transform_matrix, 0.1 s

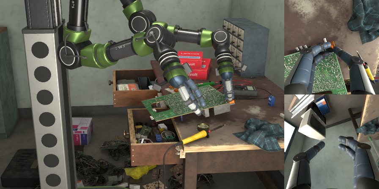R 404 -466 225, 55 -15 -82, 26 96 0, 34, tips 0 -26 145, 12 25 146, -12 25 146. L 617 -58 101, 20 -2 -98, -17 -99 -1, 2, tips 0 11 145, 12 -10 146, -12 -7 146. Base. Camera 198 -1480 637, 4 94 -34, 100 -4 -1
right matrix: -0.793 0.265 0.549 0.404 0.217 0.964 -0.152 -0.466 -0.569 -0.002 -0.822 0.225; gripper: 0.034; thumb: 0.000 -0.026 0.145; index: 0.012 0.025 0.146; middle: -0.012 0.025 0.146
left matrix: 0.965 -0.169 0.199 0.617 -0.168 -0.985 -0.023 -0.058 0.200 -0.012 -0.980 0.101; gripper: 0.002; thumb: 0.000 0.011 0.145; index: 0.012 -0.010 0.146; middle: -0.012 -0.007 0.146
base: 0.000 0.000 0.000

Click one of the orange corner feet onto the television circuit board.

right matrix: -0.793 0.265 0.549 0.405 0.216 0.964 -0.152 -0.466 -0.569 -0.002 -0.822 0.225
left matrix: 0.966 -0.169 0.198 0.617 -0.168 -0.986 -0.022 -0.057 0.199 -0.012 -0.980 0.098; gripper: 0.000; thumb: 0.000 -0.001 0.139; index: 0.012 -0.002 0.142; middle: -0.012 0.000 0.143
